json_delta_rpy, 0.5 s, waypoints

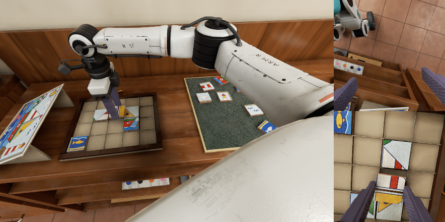R 542 -48 51, -1 -1 -100, 90 -43 0, 55. L 280 359 283, 0 0 -100, 0 100 0, 128. Base. Head -30 50. Camera 137 -38 466, 56 -32 -77, -50 -87 0

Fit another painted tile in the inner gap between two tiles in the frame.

{"right": {"position": {"x": 7.5, "y": 4.3, "z": -1.6}, "rotation": {"roll": 0.3, "pitch": -0.3, "yaw": 2.7}, "grip": 0.35}, "left": {"position": {"x": -0.2, "y": -0.2, "z": 0.1}, "rotation": {"roll": -0.1, "pitch": 0.0, "yaw": 0.0}}, "base": {"forward": 0.0, "left": -0.1, "turn_left": 0.0}, "head": {"pan": 0.1, "tilt": -0.1}}
